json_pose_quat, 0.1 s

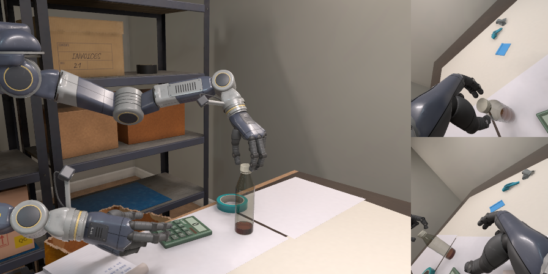R 502 327 139, -6 96 -28, 100 7 0, 81, tips 15 -1 124, 24 95 125, 6 95 125, -10 40 66, -21 39 60. L 502 641 207, 0 0 -100, -100 9 0, 46, tips 15 -16 124, 23 -77 125, 6 -77 125, -10 -40 66, -21 -39 60. Camera 1083 -56 499, -71 67 -24, 68 73 0
{"right": {"position": [0.502, 0.327, 0.139], "rotation": [0.439, -0.546, -0.584, -0.411], "gripper": 0.081, "thumb": [0.015, -0.001, 0.124], "index": [0.024, 0.095, 0.125], "middle": [0.006, 0.095, 0.125], "ring": [-0.010, 0.040, 0.066], "little": [-0.021, 0.039, 0.060]}, "left": {"position": [0.502, 0.641, 0.207], "rotation": [0.000, 0.675, -0.738, 0.001], "gripper": 0.046, "thumb": [0.015, -0.016, 0.124], "index": [0.023, -0.077, 0.125], "middle": [0.006, -0.077, 0.125], "ring": [-0.010, -0.040, 0.066], "little": [-0.021, -0.039, 0.060]}}

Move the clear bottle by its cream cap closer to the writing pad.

{"left": {"position": [0.502, 0.641, 0.201], "gripper": 0.047, "index": [0.023, -0.078, 0.125], "ring": [-0.010, -0.040, 0.067], "little": [-0.021, -0.039, 0.059]}}
